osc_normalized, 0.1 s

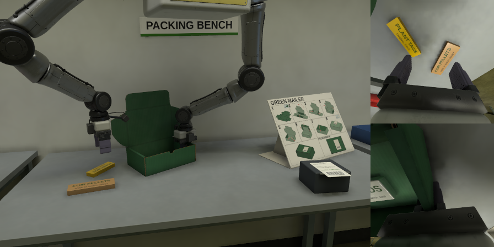R 259 -67 831, 0 0 -100, 20 -98 0, 9. L 201 304 933, 0 0 -100, -100 -5 0, 84. Base. Camera -803 417 1245, 88 -40 -24, -42 -91 -3

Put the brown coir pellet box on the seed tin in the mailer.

[0.000, 0.000, 0.000, 0.000, 0.000, 0.000, 0.82, 0.135, 0.090, -0.026, 0.000, 0.002, -0.039, -0.80, 0.000, 0.000, 0.000]
